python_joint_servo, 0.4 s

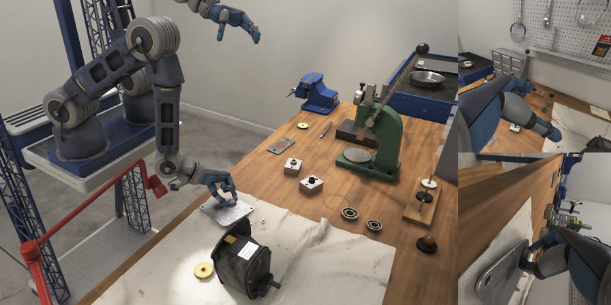R joints -17 49 -11 133 -32 -64 -50, 669 -4 26, 72 -8 -69, 17 98 6, 10, tips 16 23 104, 16 54 105, 5 38 53, -8 36 47. L joints -4 -22 -6 129 6 9 60, 611 122 458, 62 -56 -55, -67 -74 1, 81, tips 13 10 103, 18 -89 104, 3 -89 105, -11 -90 102. Torso joints 626. Camera 1123 -674 704, -48 70 -54, 83 56 -1
right.servo_j([-0.295, 0.851, -0.189, 2.318, -0.553, -1.121, -0.875])
right.gripper.move(0.010)
right.move_thumb(0.016, 0.023, 0.104)
right.move_index(0.016, 0.054, 0.105)
right.move_middle(0.005, 0.038, 0.053)
right.move_ring(-0.008, 0.036, 0.047)
left.servo_j([-0.064, -0.377, -0.105, 2.255, 0.103, 0.151, 1.043])
left.gripper.move(0.081)
left.move_thumb(0.013, 0.010, 0.103)
left.move_index(0.018, -0.089, 0.104)
left.move_middle(0.003, -0.089, 0.105)
left.move_ring(-0.011, -0.090, 0.102)
torso.move(0.626)

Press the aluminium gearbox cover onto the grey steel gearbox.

right.servo_j([-0.294, 0.859, -0.188, 2.311, -0.552, -1.121, -0.875])
right.gripper.move(0.014)
right.move_thumb(0.017, 0.019, 0.104)
right.move_index(0.016, 0.057, 0.106)
right.move_ring(-0.008, 0.036, 0.046)
left.servo_j([-0.065, -0.376, -0.106, 2.254, 0.104, 0.151, 1.043])
